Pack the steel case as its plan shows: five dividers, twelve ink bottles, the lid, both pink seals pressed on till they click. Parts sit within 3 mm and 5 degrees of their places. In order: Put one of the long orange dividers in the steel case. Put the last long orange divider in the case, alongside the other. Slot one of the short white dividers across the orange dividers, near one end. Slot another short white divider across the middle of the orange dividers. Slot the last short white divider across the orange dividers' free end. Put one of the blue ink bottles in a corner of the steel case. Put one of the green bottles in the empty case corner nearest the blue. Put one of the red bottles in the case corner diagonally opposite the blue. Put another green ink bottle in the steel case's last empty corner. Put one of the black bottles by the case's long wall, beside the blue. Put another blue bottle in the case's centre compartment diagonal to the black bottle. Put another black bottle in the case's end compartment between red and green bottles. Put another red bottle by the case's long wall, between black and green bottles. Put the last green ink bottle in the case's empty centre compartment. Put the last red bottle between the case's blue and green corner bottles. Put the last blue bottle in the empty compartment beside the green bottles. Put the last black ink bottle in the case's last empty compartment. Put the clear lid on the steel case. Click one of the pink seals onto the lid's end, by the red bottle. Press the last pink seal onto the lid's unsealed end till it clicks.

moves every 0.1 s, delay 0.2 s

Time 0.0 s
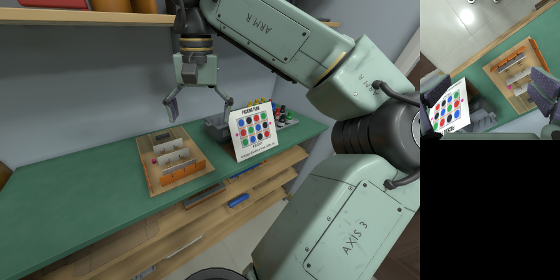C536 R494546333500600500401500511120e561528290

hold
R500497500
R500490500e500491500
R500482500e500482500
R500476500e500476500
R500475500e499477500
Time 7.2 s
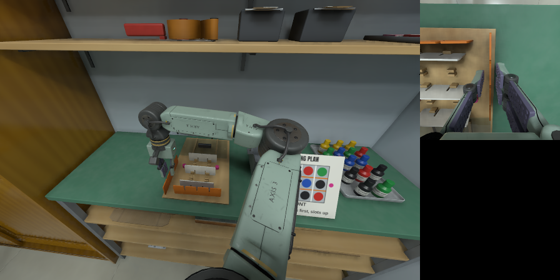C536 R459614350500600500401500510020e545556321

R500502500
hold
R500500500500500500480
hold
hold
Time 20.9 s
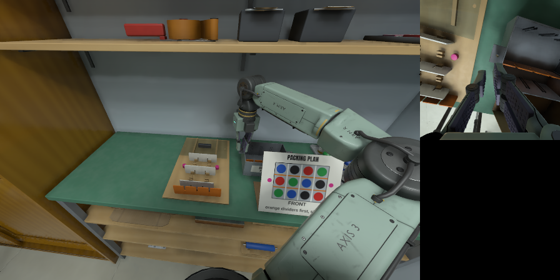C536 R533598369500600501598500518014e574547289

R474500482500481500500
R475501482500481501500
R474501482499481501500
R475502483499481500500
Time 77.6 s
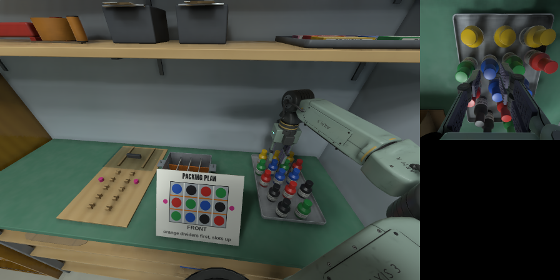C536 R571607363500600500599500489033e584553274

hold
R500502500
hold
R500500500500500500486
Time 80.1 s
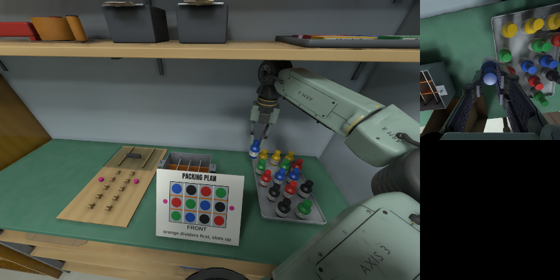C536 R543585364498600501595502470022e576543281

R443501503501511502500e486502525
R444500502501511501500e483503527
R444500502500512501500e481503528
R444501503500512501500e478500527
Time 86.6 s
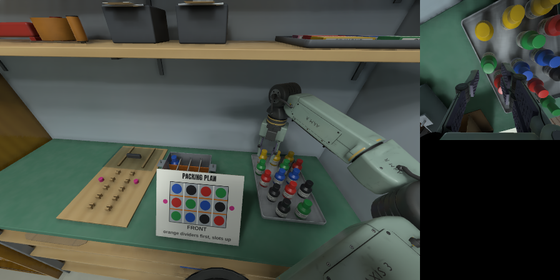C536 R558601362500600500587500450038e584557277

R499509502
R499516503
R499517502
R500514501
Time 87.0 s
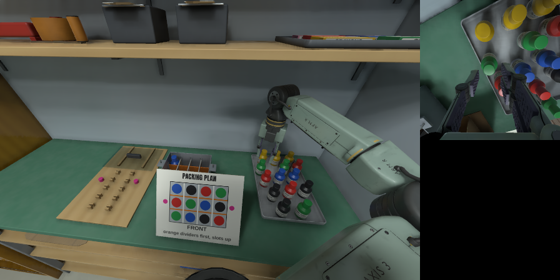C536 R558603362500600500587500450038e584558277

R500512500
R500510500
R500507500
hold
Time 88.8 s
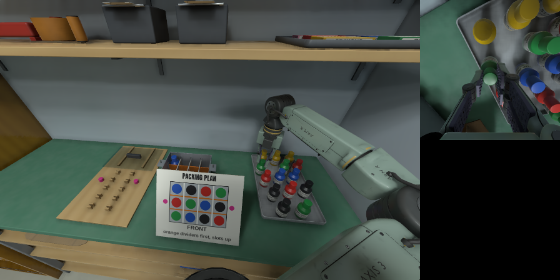C536 R558611363500600500587500450022e585562277

R491461501500497500500
R483457503500494500500
R472461505500490501500
R461469507500487501500
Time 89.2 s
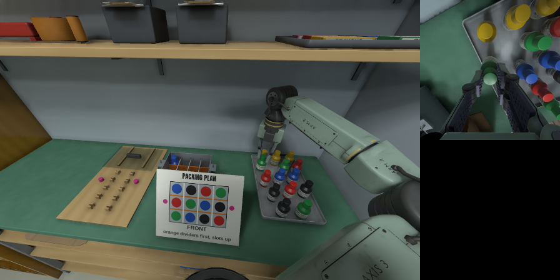C536 R556601363500600500587500451022e583557278

R453480509500485501500
R449489509500483501500
R447495508501482501500
R447499506501482501500
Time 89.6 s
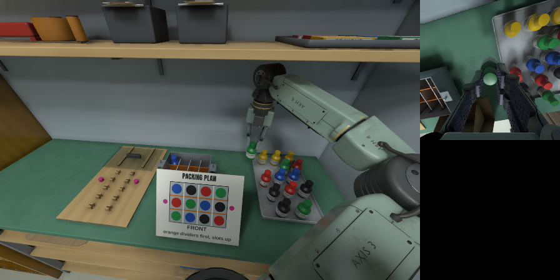C536 R542588366499600500594501467022e577550286

R447500503500482502500
R445500500500481502500
R446500495500481502500
R448500491500481502500e483504521
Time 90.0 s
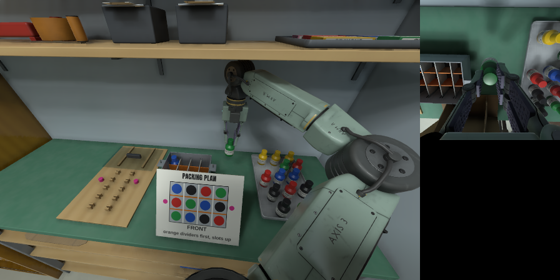C536 R519586368498600500600502493022e570550297

R449500487500482502500e483504520
R448500482500481502500
R451499478500482501500
R452500476499482501500
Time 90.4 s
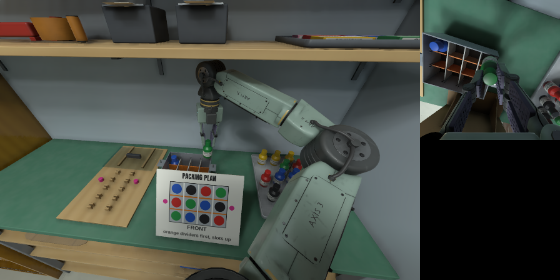C536 R496586365495600499598505521022e562550306

R452500475499482502500
R455500476499483502500
R461500478500485501500
R468500482500488501500
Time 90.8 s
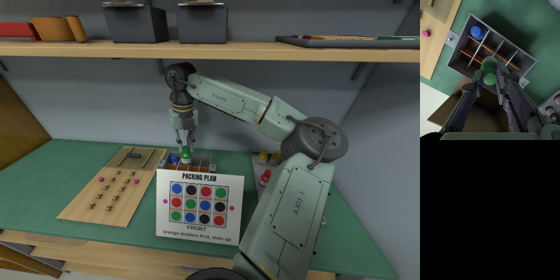C536 R476587355495600497588506546022e554550313

R477501487499492501500
R485501491499494501500
R493501496
R498500499
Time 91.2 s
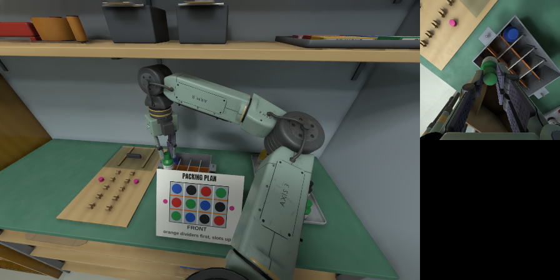C536 R461587347494600496578507562022e546549318

hold
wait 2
R500504501
R500509501500499500500
R500516501
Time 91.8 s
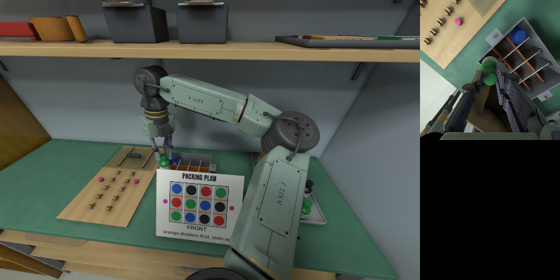C536 R460587346494600495577508563022e545549318

R500522500
R500526500
R500528500
R500527500
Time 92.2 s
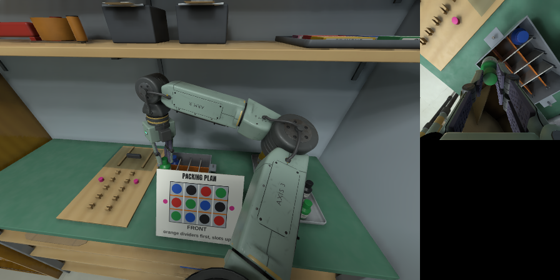C536 R460593346494600495576508564022e546552319

R500525499
R499519499501500499500e500510503
R498513499502500498500
R498510499502500498500
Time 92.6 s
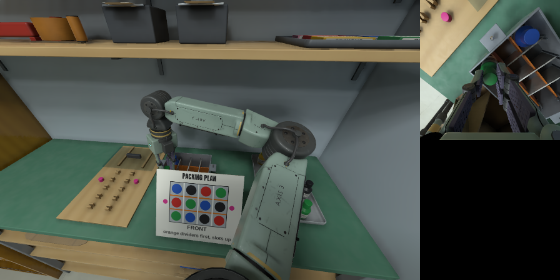C536 R460606346494600495576508564022e548559320

R499509498502500498500
hold
hold
R500501500
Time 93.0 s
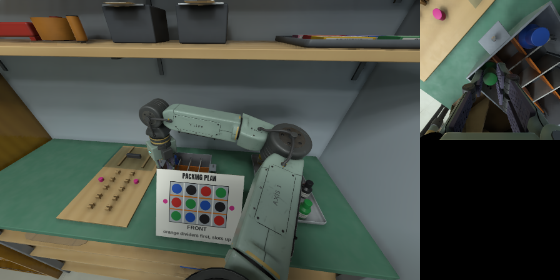C536 R459610346496600498576504564022e547559321

hold
R500500500
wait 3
R500500500500500500510
R500501500500500500504
R499501500
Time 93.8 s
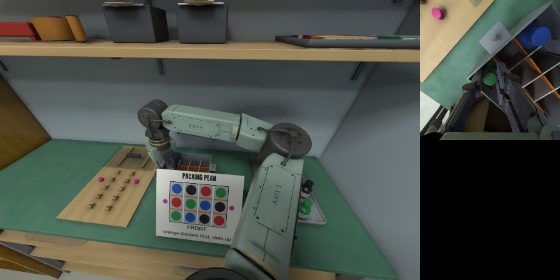C536 R459610346497600498576503564022e547559321

hold
R499501499
hold
hold
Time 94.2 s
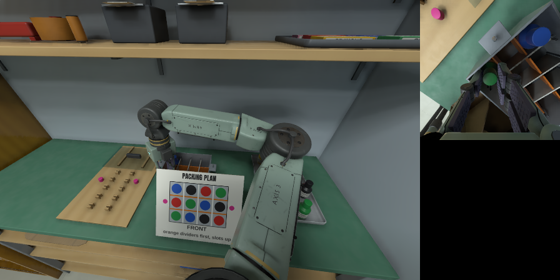C536 R459610346497600498577503564026e547559321

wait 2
R499490499
R500480499500500500512
R506477500500498500500
R515481500499496500500
R531486501500492499500
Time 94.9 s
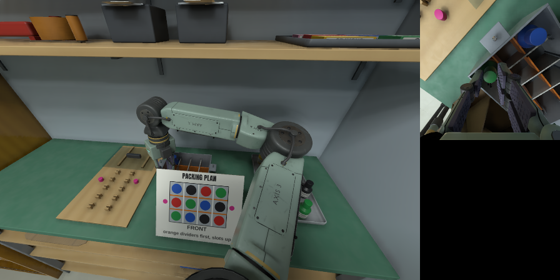C536 R459605346497600499576503564030e547556320

R545489501500489499500
R552493500500487500500
R554495501500486500500e537498467
R554497501500486499500e535496465
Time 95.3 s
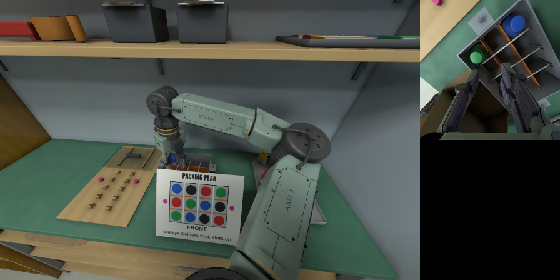C536 R474599346498600498568503574038e559557312

R555497501500486499500e532495463
R554499501500487499500e529497463
R555500501500487499500e526502465
R555500501500486499500e524500463
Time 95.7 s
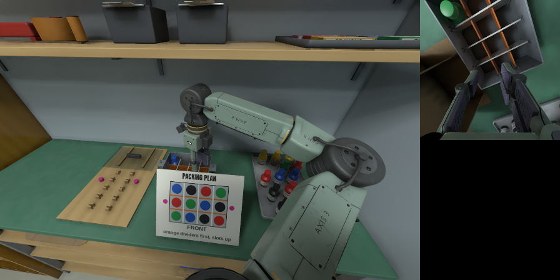C536 R494598346498600498553502585038e570556301

R554500501500486499500e520497463
R555501501501486499500e517499465
R556501501501486499500e514495464
R554501501500486499500e512498468
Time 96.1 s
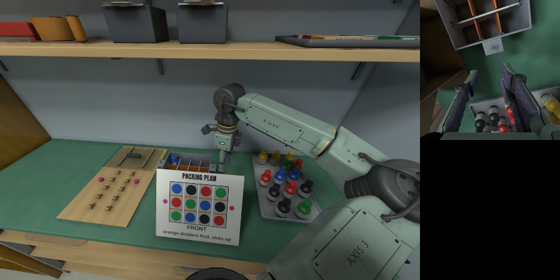C536 R517598346499600498536502593038e580556285

R553501501500486499500e511506474
R553503501501486500500e509503475
R552504501501487500500e506497475
R541505501501490499500e504498482
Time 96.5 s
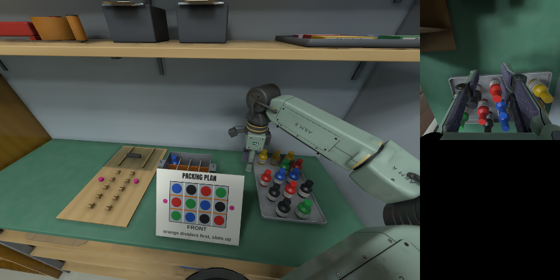C536 R540598347500600499516501599038e586556272

R527506501500493499500
R513504501
hold
hold
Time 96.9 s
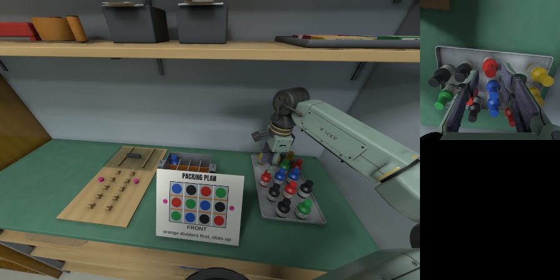C536 R557601347500600500501500600038e588557264

hold
hold
R499509500
R499517500
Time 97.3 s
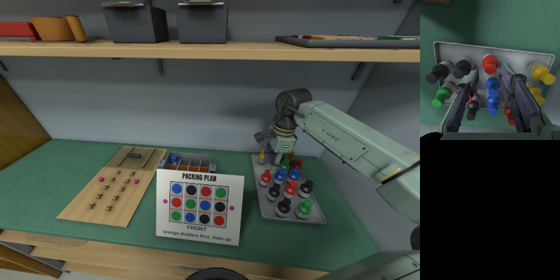C536 R559601347500600500500500600038e588557264

R500518500
R500514500
R500512500
R500510500
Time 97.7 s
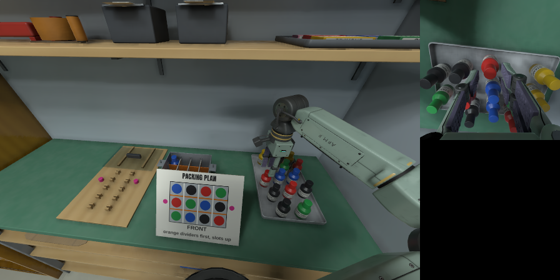C536 R558606347500600500500500600038e589560263

R500506500
hold
hold
R500500500500499500481
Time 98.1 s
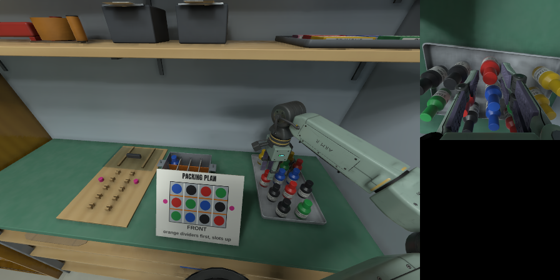C536 R558610347500600500500500600038e589562263

hold
R500500500500500500500
hold
hold
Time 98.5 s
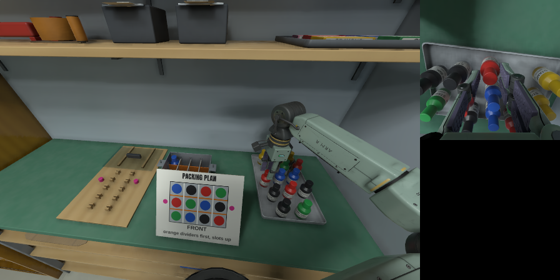C536 R558611347500600500500500600026e589562263

R500500500500500500494
hold
hold
R500487500
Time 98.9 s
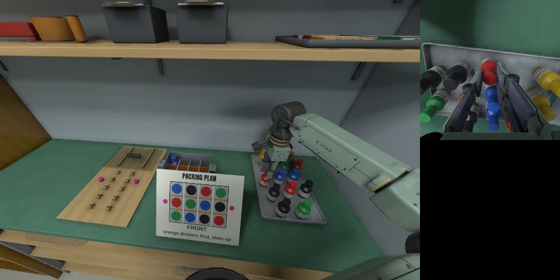C536 R558611347500600500500500600022e589562263

R498474500500499500500
R491463500500497500500
R483461499499495500500
R472464498499492500500
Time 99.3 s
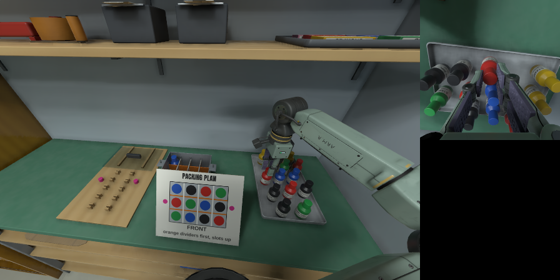C536 R558604347500600500499500600022e588558264

R462471497499489500500
R454480496498487500500
R451486496498486500500
R449492496498485500500
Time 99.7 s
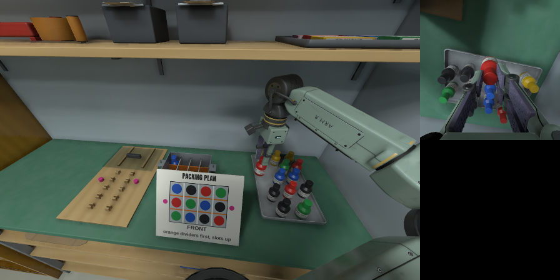C536 R547591346500600499488501599022e585552268

R449496496498485500500
R448499496498484500500
R449500497499485500500
R449500496499485500500
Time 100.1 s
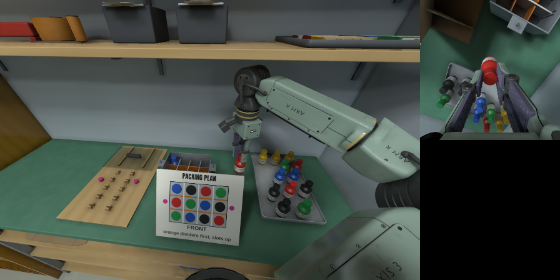C536 R526587345502600496467504594022e580548279

R451500496498486499500
R457501497498487499500
R465501498499489500500e482494520
R476500498500493501500
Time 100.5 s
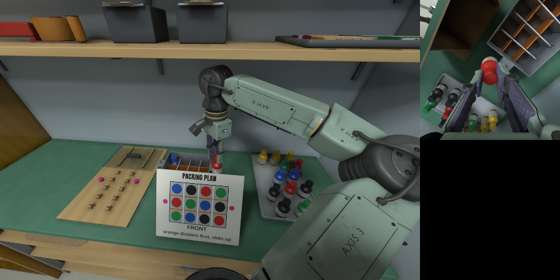C536 R504587343504600495448507585022e571545292

R484500498500496500500
R492501499500498500500
hold
hold
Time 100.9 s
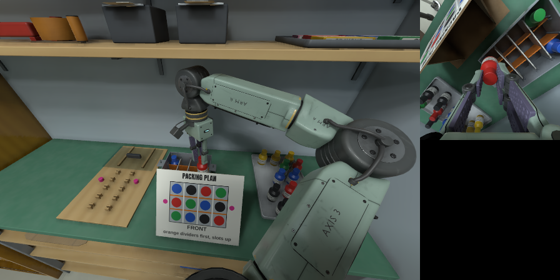C536 R493587342505600494438508578022e565543299

hold
hold
R500503501500498500500
R500508500500497500500
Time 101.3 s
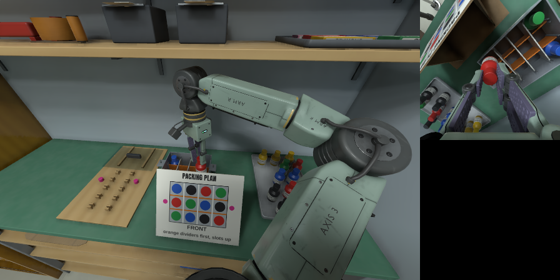C536 R492587342505600494438508578022e565543299

R500516500
R500522500
R500525500
R500526500500500501500
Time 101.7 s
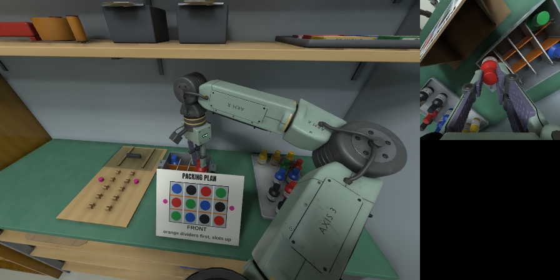C536 R492592342505600494436508576022e565545300

R500527500
R500526499
R501520499501500501500
R501513499502500501500
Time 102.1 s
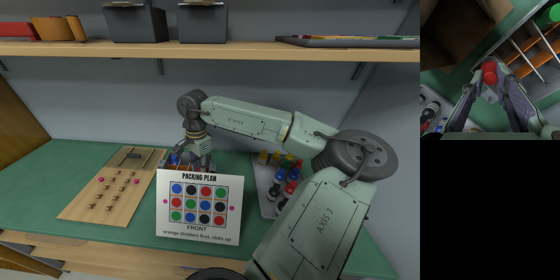C536 R492603342505600494436507576022e567550301

R501509498502500502500
R502509498502500502500
hold
R500502499
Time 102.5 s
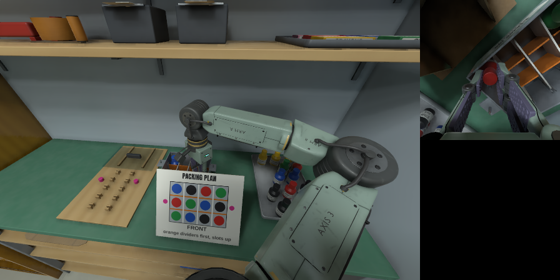C536 R493609342503600497435504576022e569554300

hold
hold
R500501500500500500510
R500501500500500500504
hold
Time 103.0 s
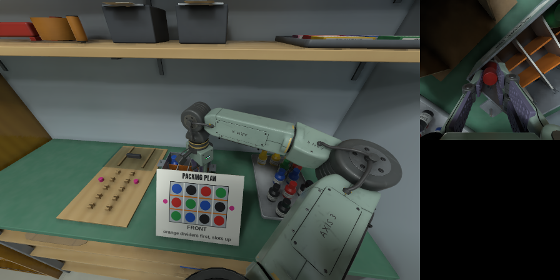C536 R493610341502600498435503576022e570555299

hold
hold
hold
R501488500
R501475500500500500512
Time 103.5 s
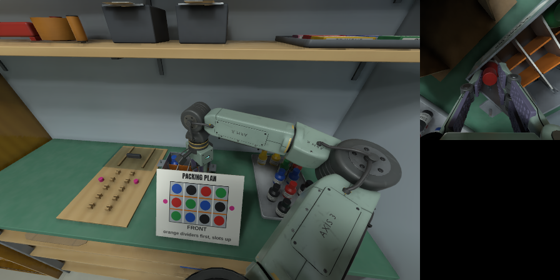C536 R493610342502600498435503576026e570555299

R503469500
R506474501
R516485504500498500500
R528494507500496500500
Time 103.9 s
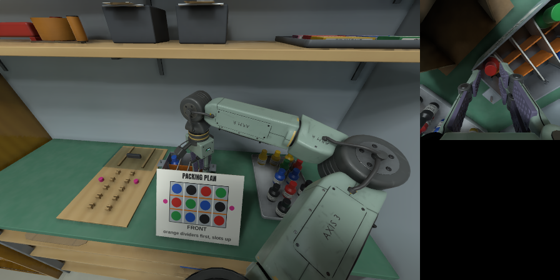C536 R494601342502600498435503576036e570552298

R540499510500496500500
R549500511500495500500
R553501512500494500500
R552501512500494500500e515501473
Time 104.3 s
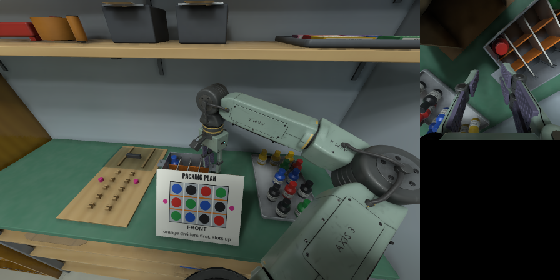C536 R510598345502600498431502572038e577555290

R552501513501494500500e511492472
R552500512501494500500e510497476
R552500512500494500500
R553501512500494500500
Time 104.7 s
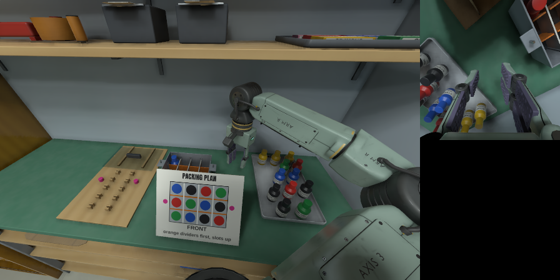C536 R532598351501600499424501565038e582555279

R552502512501494500500e504494484
R553502512501495499500e502491486
R553500513501495499500e502498492
R552502513501494500500e503507498
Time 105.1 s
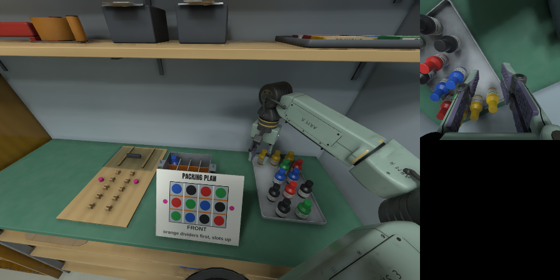C536 R551599355500600499420501560038e584556274

R552503512501494500500
R550503511501494500500
R540504510501495499500
R526506507500497499500
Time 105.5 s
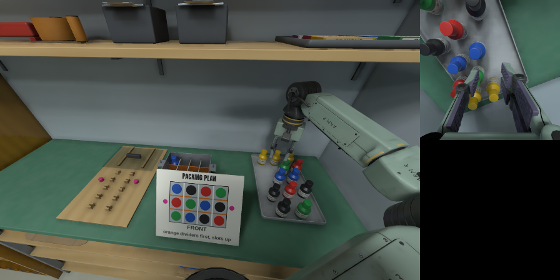C536 R574599360500600500415500553038e585557272

R513504504
hold
hold
hold
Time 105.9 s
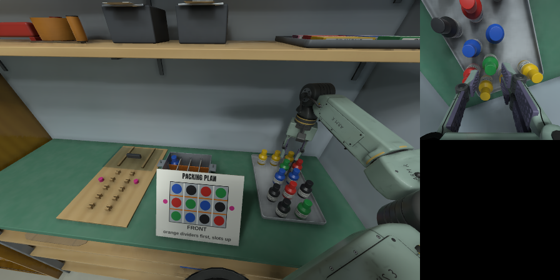C536 R584601362500600500413500550038e585559274

hold
hold
R500509500
R500517500
R500519500
